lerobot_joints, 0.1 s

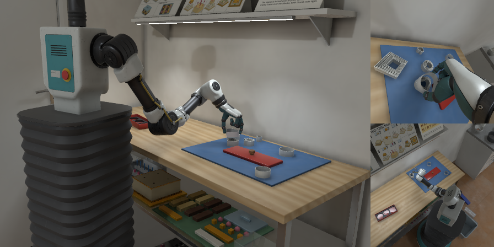R joints 25 13 85 -20 -91 58, 518 -408 77, 1 0 -100, 42 -91 0, 36, tips 15 12 125, 16 82 126, 7 43 67, -10 41 60, -22 41 54. Torso joints 403. Base. Camera -915 -1019 500, 83 50 -25, 52 -85 1
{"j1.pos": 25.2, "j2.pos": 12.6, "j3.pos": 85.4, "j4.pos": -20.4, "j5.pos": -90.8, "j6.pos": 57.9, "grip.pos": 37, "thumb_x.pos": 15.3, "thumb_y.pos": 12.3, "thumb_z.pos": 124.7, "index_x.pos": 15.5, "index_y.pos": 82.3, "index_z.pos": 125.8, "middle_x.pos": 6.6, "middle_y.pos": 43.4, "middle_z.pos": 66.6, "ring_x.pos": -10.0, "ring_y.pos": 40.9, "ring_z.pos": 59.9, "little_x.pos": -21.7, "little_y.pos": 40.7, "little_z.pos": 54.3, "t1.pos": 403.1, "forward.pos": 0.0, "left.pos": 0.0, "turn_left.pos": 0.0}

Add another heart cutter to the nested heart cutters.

{"j1.pos": 28.1, "j2.pos": 11.3, "j3.pos": 79.0, "j4.pos": -24.5, "j5.pos": -92.9, "j6.pos": 65.9, "grip.pos": 21, "thumb_x.pos": 15.7, "thumb_y.pos": 17.3, "thumb_z.pos": 124.4, "index_x.pos": 15.9, "index_y.pos": 77.2, "index_z.pos": 125.7, "middle_x.pos": 6.6, "middle_y.pos": 43.4, "middle_z.pos": 67.0, "ring_x.pos": -10.0, "ring_y.pos": 41.0, "ring_z.pos": 59.7, "little_x.pos": -21.4, "little_y.pos": 40.7, "little_z.pos": 54.2, "t1.pos": 403.1, "forward.pos": 0.0, "left.pos": 0.0, "turn_left.pos": 0.0}
